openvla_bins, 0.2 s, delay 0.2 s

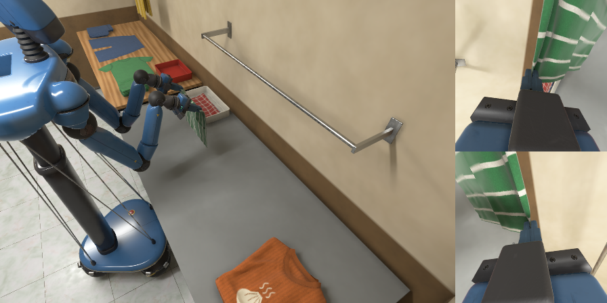R -147 -212 1316, 74 8 67, 45 -80 -40, 3. L -264 -351 1463, 74 8 67, -46 79 41, 3. Base. Camera 1133, -1 -72 -70

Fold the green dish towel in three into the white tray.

128 128 128 128 128 128 12 128 128 128 128 128 128 11 134 175 128
